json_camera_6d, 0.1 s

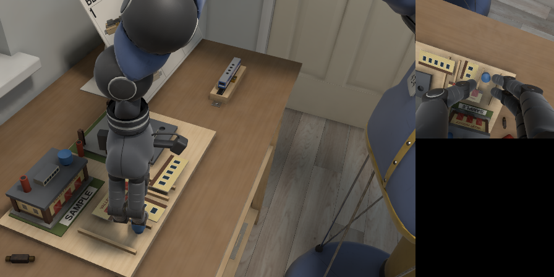R -124 109 720, -5 74 67, -11 66 -74, 30, tips 0 -28 176, 15 24 177, -15 24 177. Camera 667, 6 -74 -67
{"arm": {"position": [-0.124, 0.109, 0.720], "rotation": [0.992, 0.114, -0.049, -0.113, 0.664, -0.739], "gripper": 0.030, "thumb": [0.000, -0.028, 0.176], "index": [0.015, 0.024, 0.177], "middle": [-0.015, 0.024, 0.177]}}

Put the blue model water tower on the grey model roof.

{"arm": {"position": [-0.125, 0.112, 0.723], "rotation": [0.992, 0.116, -0.048, -0.113, 0.663, -0.740], "gripper": 0.034, "thumb": [0.000, -0.030, 0.176], "index": [0.015, 0.027, 0.178], "middle": [-0.015, 0.027, 0.178]}}
